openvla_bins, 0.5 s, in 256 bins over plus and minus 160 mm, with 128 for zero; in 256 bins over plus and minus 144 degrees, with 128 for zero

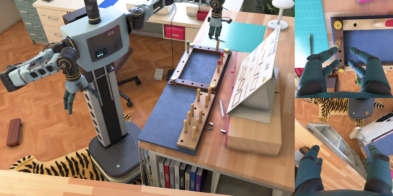R -274 15 1232, 9 72 69, 78 -47 40, 112, tips 19 -66 131, 19 66 131, -19 66 131, -19 -66 131. L 410 -377 1784, 9 72 69, -42 66 -62, 26, tips 19 21 131, 19 -21 131, -19 -19 131, -19 19 131. Base. Camera 2049, -9 -72 -69

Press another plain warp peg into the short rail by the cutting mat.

128 128 128 128 128 128 255 128 128 128 128 128 128 128 128 128 128 128 128 106 189 64 129 135 135 59 128 128 128 128 128 128 128 128 128 128 128 128 128 128 128
